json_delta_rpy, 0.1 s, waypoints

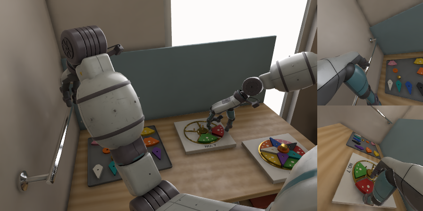R 532 -476 54, 7 5 -100, 82 57 9, 39, tips 21 17 153, 21 99 155, 8 54 92. L 723 71 360, 0 0 -100, -100 0 0, 119, tips 21 14 152, 30 -130 154, 6 -130 154. Base. Camera 104 377 723, 60 -63 -50, -74 -67 -5

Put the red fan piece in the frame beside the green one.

{"right": {"position": {"x": 12.1, "y": 8.6, "z": 0.4}, "rotation": {"roll": 0.4, "pitch": -0.6, "yaw": 0.0}, "thumb": {"thumb_x": 0.0, "thumb_y": -0.4, "thumb_z": 0.0}, "index": {"index_x": 0.0, "index_y": -0.8, "index_z": 0.0}, "middle": {"middle_x": 0.0, "middle_y": 0.0, "middle_z": 0.2}}, "left": {"position": {"x": -0.3, "y": -0.2, "z": 0.3}, "rotation": {"roll": 0.0, "pitch": 0.1, "yaw": 0.0}, "thumb": {"thumb_x": -0.1, "thumb_y": -0.1, "thumb_z": 0.0}, "index": {"index_x": 0.0, "index_y": 0.1, "index_z": 0.0}, "middle": {"middle_x": 0.0, "middle_y": 0.1, "middle_z": 0.0}}, "base": {"forward": -1.0, "left": 0.1, "turn_left": 0.0}}
